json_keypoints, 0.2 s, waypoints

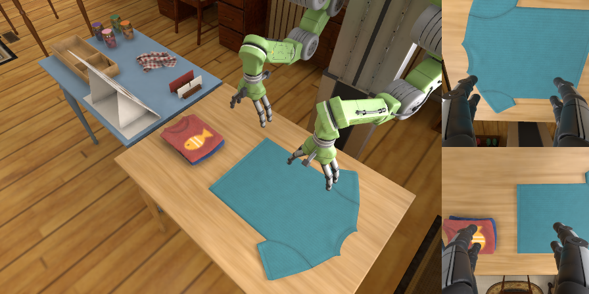R 340 -192 240, 0 0 -100, -2 100 0, 126, tips 18 -73 147, 18 72 147, -18 72 147, -18 -72 147. L 378 104 200, 0 0 -100, 1 -100 0, 126, tips 18 72 147, 18 -72 147, -18 -72 147, -18 72 147. Base. Camera 934 279 972, -43 -46 -78, -70 71 -4
{"right": {"points": [340.0, -191.8, 360.1, 340.8, -264.9, 240.1, 338.6, -118.8, 240.1], "thumb": [18.4, -72.7, 146.8], "index": [18.4, 72.5, 146.9], "middle": [-18.4, 72.5, 146.9], "ring": [-18.4, -72.5, 146.9]}, "left": {"points": [378.0, 104.0, 319.6, 378.6, 31.0, 199.6, 377.0, 177.1, 199.6], "thumb": [18.4, 72.5, 146.7], "index": [18.4, -72.5, 146.8], "middle": [-18.4, -72.5, 146.8], "ring": [-18.4, 72.5, 146.8]}, "base": [0.0, 0.0, 0.000]}

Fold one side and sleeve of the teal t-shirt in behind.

{"right": {"points": [356.8, -187.6, 355.8, 361.9, -251.3, 235.8, 351.1, -123.9, 235.8], "thumb": [18.4, -60.7, 146.8], "index": [18.4, 61.5, 146.9], "middle": [-18.4, 61.5, 146.9], "ring": [-18.4, -61.5, 146.9]}, "left": {"points": [398.1, 109.5, 316.3, 401.4, 45.7, 196.3, 394.4, 173.4, 196.4], "thumb": [18.4, 61.5, 146.8], "index": [18.4, -60.5, 146.8], "middle": [-18.4, -60.5, 146.8], "ring": [-18.4, 60.5, 146.8]}}
